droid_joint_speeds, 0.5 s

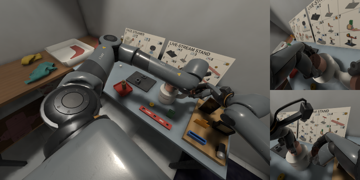R joints 45 51 -52 118 53 -44 75, 558 34 962, -15 67 -73, 98 22 0, 26, tips 17 23 123, 25 65 124, 6 66 124, -14 61 121. L joints 77 58 -80 120 60 -106 134, 550 153 947, 0 0 -100, -54 -84 0, 51, tips 17 -12 124, 27 -80 125, 6 -79 125, -14 -42 56. Torso joints 615. Base. Head 42 50. Camera 108 51 1365, 48 43 -76, 67 -74 0

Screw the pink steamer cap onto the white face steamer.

[0.00, 0.00, 0.00, 0.00, 0.00, 0.00, 0.00, 0.89, 0.000, 0.000, 0.000, 0.000, 0.002, 0.000, 0.000, 0.000, 0.000, 0.000, 0.000, 0.000, -0.06, 0.27, -0.06, 0.24, -0.32, 0.46, -0.64, 0.62, 0.000, 0.000, 0.000, 0.000, 0.000, 0.000, 0.000, 0.000, 0.000, 0.000, 0.000, 0.000, 0.000, 0.000, 0.000, 0.000, 0.00, 0.00]
